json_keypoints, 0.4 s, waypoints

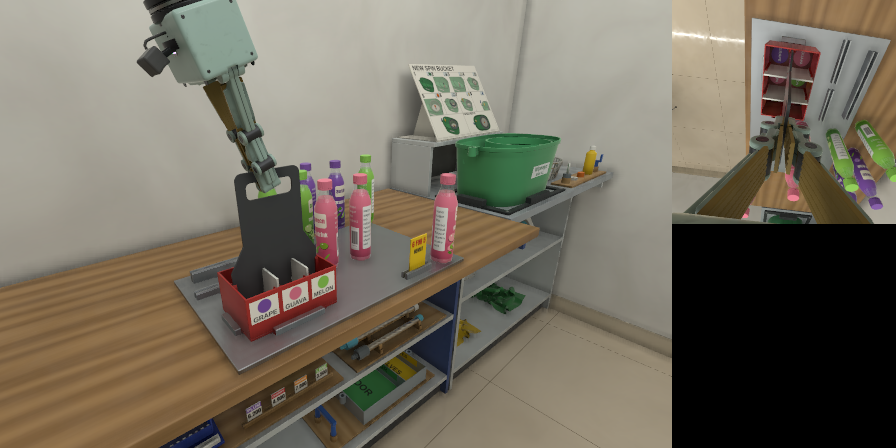R 388 -569 257, 0 -34 -94, 100 0 0, 2. Camera -124 -317 383, 74 -57 -35, -62 -79 -3
{"arm": {"points": [388.2, -528.2, 369.6, 377.3, -569.4, 256.9, 399.5, -569.4, 256.9]}}

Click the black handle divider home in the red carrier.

{"arm": {"points": [388.7, -527.3, 364.4, 378.1, -568.3, 251.7, 398.1, -568.3, 251.6]}}
